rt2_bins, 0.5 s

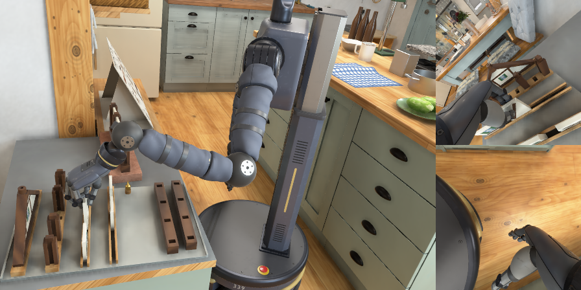R 121 -309 288, -65 17 -74, 69 -29 -67, 96, tips 15 -12 123, 21 106 124, 4 106 125, -13 107 122, -28 104 102. L 424 631 786, 0 0 -100, -88 -48 0, 4, tips 15 -38 124, 24 -56 125, 6 -57 125, -10 -40 61, -21 -40 55. Base. Camera -10 1325 1413, 14 -87 -48, -97 -22 12

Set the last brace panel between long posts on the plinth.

0 128 128 128 128 128 128 0 128 128 128 128 128 128 128 128 128 128 128 128 128 128 128 134 75 182 128 128 133 255 128 128 128 128 128 128 128 128 128 128 127 126 127 128 126 128 128 128
